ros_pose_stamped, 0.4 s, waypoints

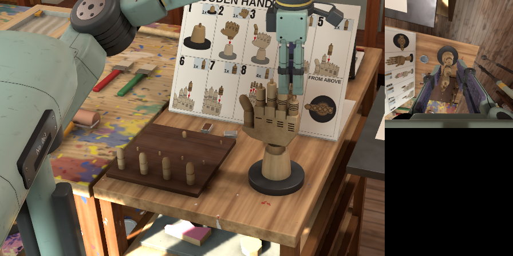R 498 -495 237, 0 0 -100, -99 14 0, 34. Base. Camera -573 -428 799, 84 10 -53, 8 -100 -6
pose: {position: {x: 0.4980, y: -0.4952, z: 0.2373}, orientation: {x: 0.654, y: -0.757, z: 0.000, w: 0.002}}
gripper: {position: 0.0343}
base: {forward: 0.0000, left: 0.0000, turn_left: 0.000}

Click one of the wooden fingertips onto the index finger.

pose: {position: {x: 0.5048, y: -0.4222, z: 0.2565}, orientation: {x: 0.628, y: -0.778, z: 0.001, w: 0.000}}
base: {forward: 0.0000, left: 0.0001, turn_left: 0.000}
